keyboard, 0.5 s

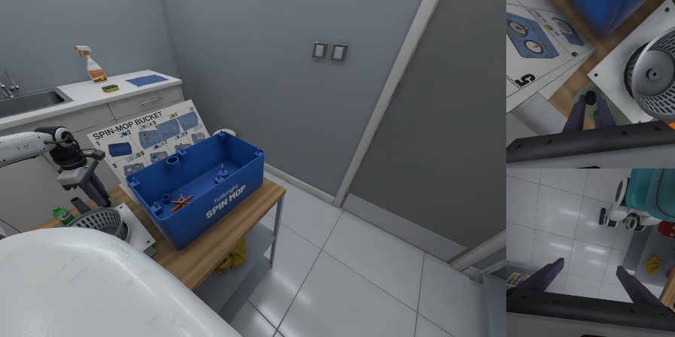R 378 249 -64, 0 100 0, -83 0 56, 128. L -551 521 441, 0 100 0, 26 0 -97, 25. Base. Head 34 40. Camera 571, 0 65 76, 100 0 0

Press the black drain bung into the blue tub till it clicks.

L> r44 w1 x6
